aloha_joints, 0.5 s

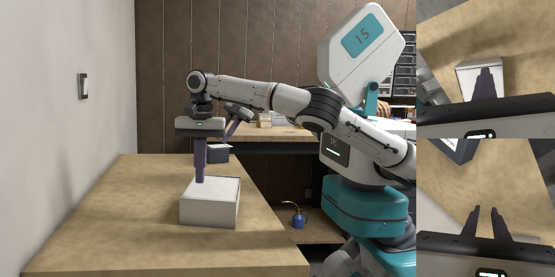R joints 135 82 -106 111 -83 83 -19, 475 -391 150, 53 12 -84, -66 68 -32, 30. L joints 119 13 -111 48 -59 99 -68, 579 149 139, -1 -1 -100, 98 -17 0, 0. Torso joints 195. Base. Camera 603 1004 404, -5 -98 -18, -100 5 2
[2.078, 0.228, -1.944, 0.843, -1.036, 1.726, -1.182, 0.00, 2.359, 1.437, -1.854, 1.934, -1.457, 1.450, -0.333, 0.23, 0.195, 0.000, 0.000, 0.000]

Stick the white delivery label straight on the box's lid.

[2.081, 0.231, -1.946, 0.854, -1.038, 1.721, -1.175, 0.00, 2.422, 1.974, -1.793, 1.973, -1.531, 1.370, -1.332, 0.23, 0.195, 0.000, 0.000, 0.000]
